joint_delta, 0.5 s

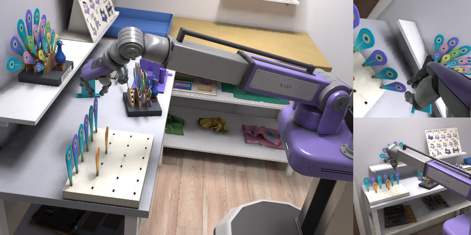R joints -21 105 228 -29 -76 8, 797 191 148, -1 -41 -91, 100 9 -4, 15, tips 15 32 122, 23 63 123, 6 63 122, -9 32 78, -18 32 70. Torso joints 493. Base. Camera 535 1206 698, 1 -86 -51, -99 -7 11

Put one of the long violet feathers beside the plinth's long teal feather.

R501467492496529516490t500506500i500496499m500493501r500500499l500500501 B500500500
